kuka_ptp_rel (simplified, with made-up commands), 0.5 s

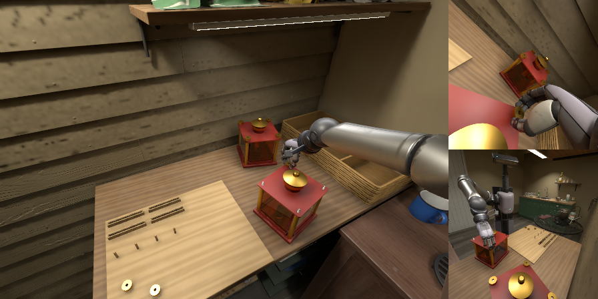R joints 132 36 29 80 -57 -34 13, 625 -227 154, -2 -1 -100, 99 17 -2, 16, tips 10 24 104, 20 53 105, 5 53 105, -8 34 53. Torso joints 737. Base. Camera 137 -7 593, 79 -2 -61, -2 -100 0

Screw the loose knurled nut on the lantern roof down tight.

PTP_REL {A1 0.24, A2 -22.77, A3 -14.59, A4 -3.65, A5 4.96, A6 -10.69, A7 48.41}
GRIP(1.3)
SET_thumb({thumb_x 1.8, thumb_y -0.5, thumb_z 0.7})
SET_index({index_x -1.0, index_y -1.2, index_z 0.2})
SET_ring({ring_x 0.0, ring_y 0.1, ring_z -2.6})
